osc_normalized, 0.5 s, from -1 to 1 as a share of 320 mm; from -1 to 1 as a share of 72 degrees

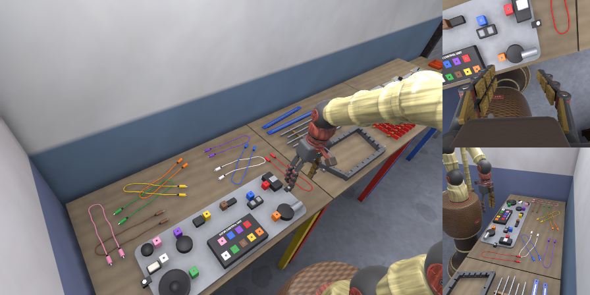R 430 -103 1070, 0 -1 -100, 0 -100 1, 76. Base. Camera 31 411 1755, 64 -31 -70, -38 -92 6

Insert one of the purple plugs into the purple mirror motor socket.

[-0.069, 0.265, -0.050, 0.001, -0.005, 0.005, 0.57, 0.000, 0.000, 0.000]
